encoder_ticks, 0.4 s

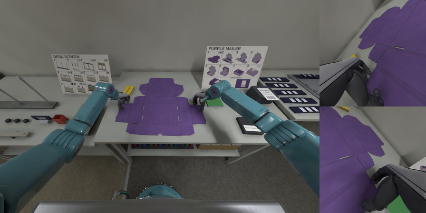R joints 58 35 -55 73 49 -62 18, 605 -251 20, -15 -3 -99, 96 22 -15, 60, tips 15 10 124, 21 86 125, 4 84 125. L joints 49 17 -25 63 31 -68 -5, 623 236 1, -14 5 -99, -94 30 15, 29, tips 16 -17 107, 16 -78 108, 6 -44 74. Torso joints 288. Base. Head 0 50. Camera 152 0 559, 64 0 -77, 0 -100 0
2710,2445,1419,2877,2603,1347,2251,60,15,10,124,21,86,125,4,84,125,2604,2246,1767,2761,2402,1274,1988,29,16,-17,107,16,-78,108,6,-44,74,288,0,0,2048,2049,2617

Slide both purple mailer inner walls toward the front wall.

2662,2500,1425,2999,2582,1324,2313,60,15,10,124,21,84,125,4,84,125,2513,2290,1779,2923,2398,1222,2039,29,16,-17,106,16,-78,108,5,-43,74,288,0,0,2048,2050,2617
